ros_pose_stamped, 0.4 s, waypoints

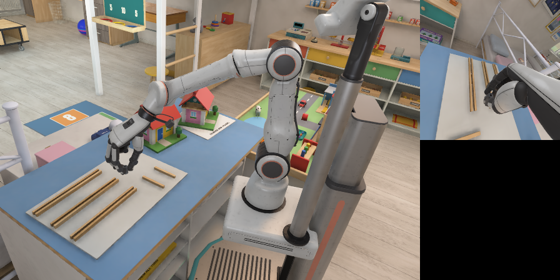R 558 112 124, 0 2 -100, 76 65 1, 5, tips 22 60 176, 31 87 178, 6 85 176, -14 57 94, -30 56 84. Base. Camera 146 918 819, 13 -83 -53, -97 -21 9
pose: {position: {x: 0.5583, y: 0.1117, z: 0.1242}, orientation: {x: -0.420, y: -0.907, z: -0.008, w: 0.003}}
gripper: {position: 0.0050}
thumb: {thumb_x: 0.0218, thumb_y: 0.0596, thumb_z: 0.1755}
index: {index_x: 0.0314, index_y: 0.0867, index_z: 0.1779}
middle: {middle_x: 0.0056, middle_y: 0.0850, middle_z: 0.1763}
ring: {ring_x: -0.0139, ring_y: 0.0572, ring_z: 0.0940}
little: {little_x: -0.0299, little_y: 0.0556, little_z: 0.0845}
base: {forward: 0.0000, left: 0.0000, turn_left: 0.000}

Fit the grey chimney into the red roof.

pose: {position: {x: 0.5845, y: -0.0298, z: 0.1768}, orientation: {x: -0.613, y: -0.790, z: 0.001, w: 0.002}}
gripper: {position: 0.0000}
thumb: {thumb_x: 0.0219, thumb_y: 0.0726, thumb_z: 0.1707}
index: {index_x: 0.0306, index_y: 0.0800, index_z: 0.1758}
middle: {middle_x: 0.0055, middle_y: 0.0800, middle_z: 0.1743}
ring: {ring_x: -0.0139, ring_y: 0.0573, ring_z: 0.0945}
little: {little_x: -0.0296, little_y: 0.0556, little_z: 0.0845}
base: {forward: 0.0000, left: 0.0003, turn_left: 0.000}
